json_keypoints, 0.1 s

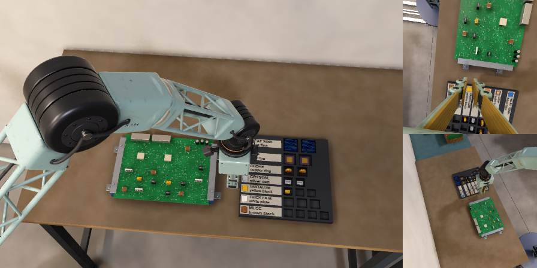R 486 -683 949, 1 -2 -100, 100 -1 1, 16. Base. Camera -82 -637 2223, 49 4 -87, 7 -100 -1
{"arm": {"points": [485.3, -680.3, 1069.0, 468.1, -682.8, 948.9, 504.1, -683.2, 949.1]}, "base": [0.0, 0.0, 0.000]}

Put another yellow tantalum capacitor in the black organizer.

{"arm": {"points": [485.5, -627.6, 1071.8, 467.4, -627.5, 951.9, 503.5, -627.8, 951.8]}, "base": [-0.1, 0.0, 0.000]}
